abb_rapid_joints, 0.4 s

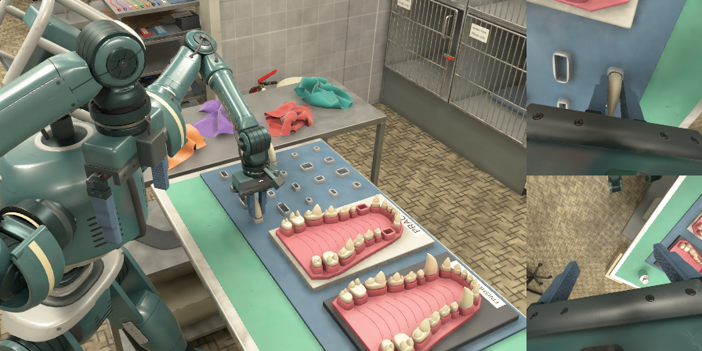R joints 164 38 -116 96 -33 109 -125, 299 -186 477, 0 0 -100, 0 100 0, 110. L joints 35 104 -62 138 -103 64 -3, 241 376 40, 0 1 -100, -69 -73 0, 19. Torso joints 394. Base. Camera 654 -656 910, -29 77 -57, 94 35 -1
T_ROB_R: MoveAbsJ [163.5,38.3,-115.6,96.4,-32.8,109.1,-125.1], vmax, fine, tool0;
T_ROB_R: g_MoveTo 110.0;
T_ROB_L: MoveAbsJ [35.2,104.1,-62.3,138.5,-102.7,64.2,-2.8], vmax, fine, tool0;
T_ROB_L: g_MoveTo 18.6;
Set_torso [393.9];
Set_base [0.0,0.0,0.0];

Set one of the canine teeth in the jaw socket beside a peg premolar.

T_ROB_L: MoveAbsJ [35.9,105.1,-61.2,139.1,-100.9,65.1,-3.4], vmax, fine, tool0;
T_ROB_L: g_MoveTo 0.3;
Set_base [-0.1,-0.1,0.0];
